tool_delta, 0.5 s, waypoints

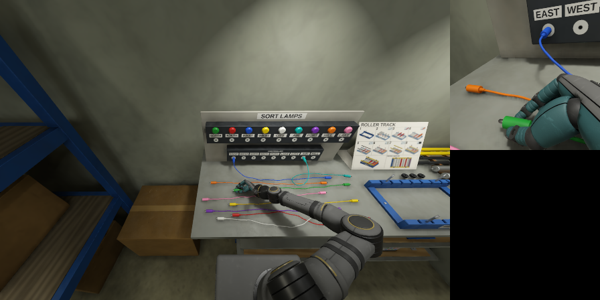R 67 720 479, -81 59 -6, -7 0 100, 4, tips 13 26 104, 13 48 106, 5 37 53. Base. Head 0 42. Camera 740, 0 66 75, 100 0 0

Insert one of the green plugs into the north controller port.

R547509451476500517496t500509497i501492497m500500500 B500500500
